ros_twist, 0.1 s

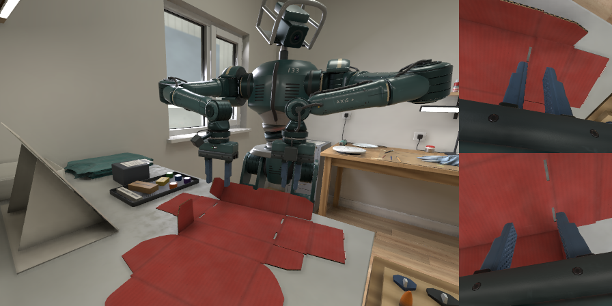R 450 -78 905, 0 0 -100, 0 -100 0, 51. L 394 126 913, 1 -1 -100, -1 100 -1, 21. Base. Camera 988 218 1127, -88 -42 -22, -44 90 2

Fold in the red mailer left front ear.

right_twist: {linear: {x: 0.029, y: 0.053, z: -0.028}, angular: {x: 0.00, y: 0.00, z: 0.00}}
right_gripper: {position: 0.063}
left_twist: {linear: {x: -0.155, y: 0.096, z: 0.002}, angular: {x: 0.00, y: 0.00, z: 0.00}}
left_gripper: {position: 0.009}
cmd_vel: {linear: {x: 0.000, y: 0.000}, angular: {z: 0.00}}
